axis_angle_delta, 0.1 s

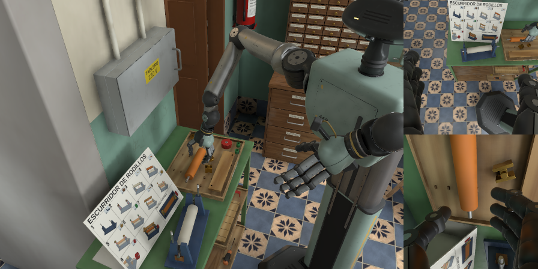R 323 -540 125, 24 -13 -96, -62 75 -26, 53, tips 0 -36 145, 23 35 147, 0 34 147, -23 34 147. L 414 88 621, 40 -62 -68, -85 -53 -2, 126, tips 0 76 145, 23 -74 147, 0 -74 147, -23 -74 147. Base. Camera 890 467 1195, -39 -67 -63, -85 53 -3

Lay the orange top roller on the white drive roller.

right position: -1.0 -3.6 -2.1; rotation: -0.14 0.95 -0.28 5.3; gripper: 5.3; thumb: 0.0 0.0 0.0; index: 0.0 -0.1 0.0; middle: 0.0 0.0 0.0; ring: 0.0 0.0 0.1
left position: 0.1 0.0 0.0
base: 0.0 0.0 0.0
